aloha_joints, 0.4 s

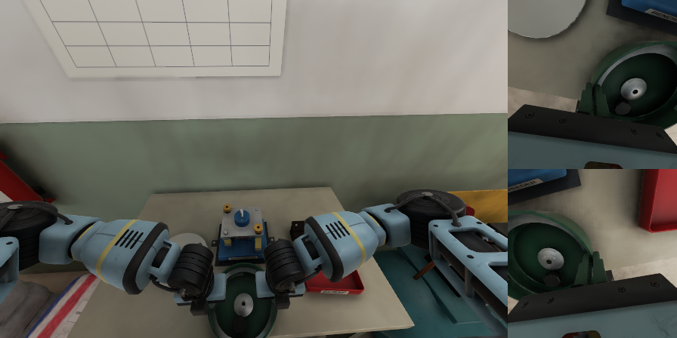R joints 86 25 -108 124 -116 79 -78, 277 -74 54, 1 -2 -100, 2 -100 2, 5. L joints 89 32 -111 128 -116 75 -78, 273 112 55, -1 0 -100, 2 -100 0, 4. Torso joints 504. Base. Camera 118 -4 624, 80 -4 -60, -4 -100 0
[1.546, 0.564, -1.943, 2.232, -2.020, 1.312, -1.360, 0.04, 1.498, 0.438, -1.881, 2.156, -2.017, 1.384, -1.360, 0.04, 0.504, 0.000, 0.000, 0.000]

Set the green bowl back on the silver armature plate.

[1.558, 0.565, -1.933, 2.244, -2.004, 1.322, -1.356, 0.00, 1.509, 0.441, -1.871, 2.172, -2.003, 1.393, -1.355, 0.00, 0.505, 0.000, 0.000, 0.000]
